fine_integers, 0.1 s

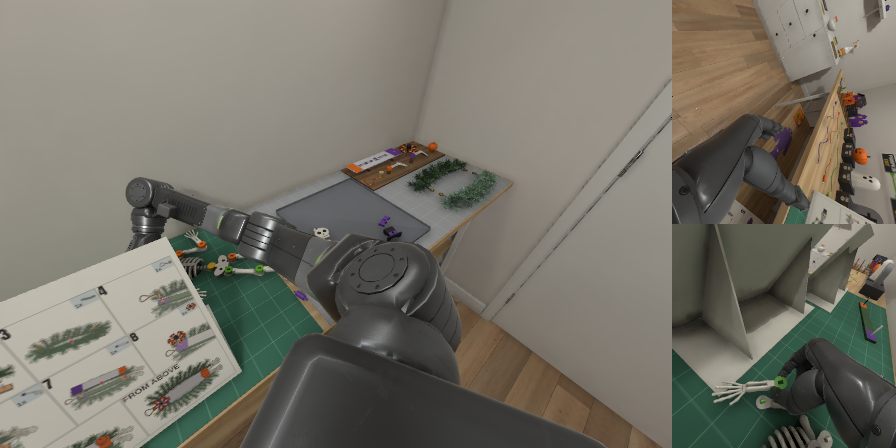R 519 -245 48, -36 8 -93, 21 98 0, 8, tips 16 29 124, 16 59 125, 7 45 63, -10 43 56, -22 42 51. L 405 610 101, 100 0 -6, 3 -82 57, 96, tips 15 12 123, 21 -106 124, 4 -106 125, -13 -107 122, -28 -104 102. Base. Head -69 41. Camera 33 -77 555, 25 -70 -66, -93 -36 2
51910,-24489,4762,-2929,-27451,-585,773,1589,2936,12403,1592,5936,12546,672,4483,6278,-1022,4272,5604,-2193,4168,5092,40485,60954,10095,19365,6055,18280,9600,1505,1198,12309,2111,-10566,12423,397,-10620,12530,-1255,-10690,12154,-2812,-10440,10220,0,0,0,-12075,7176

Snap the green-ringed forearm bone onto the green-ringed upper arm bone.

51840,-24367,3926,-2825,-27447,-596,0,1781,4649,11895,1861,4248,11929,669,4491,6280,-1057,4218,5586,-2127,4087,5133,40478,60941,10116,19365,6033,18300,9600,1503,1195,12310,2112,-10562,12425,397,-10616,12531,-1257,-10692,12153,-2813,-10438,10222,2,4,-1,-12069,7175
